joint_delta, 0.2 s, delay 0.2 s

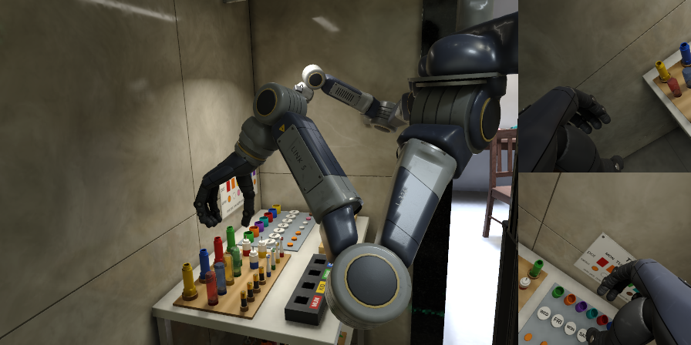R joints 62 80 -62 98 65 -86 27, 529 -309 360, -1 0 -100, 100 0 -1, 44, tips 15 18 124, 24 76 126, 6 77 125, -10 40 66, -21 39 59. L joints 58 54 -54 120 44 -103 28, 454 254 307, 1 0 -100, -100 1 -1, 45, tips 15 -17 124, 21 -77 126, 4 -77 125, -12 -77 122, -27 -80 110. Torso joints 682. Base. Camera 154 843 545, 36 -90 -23, -93 -36 -6

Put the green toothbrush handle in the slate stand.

R403426402431376603550469t501515496i499490498m500492498r500501498l500500499 L524487497519504494491474t501487497i500508499m500505499r500503500l500503500 B500500500
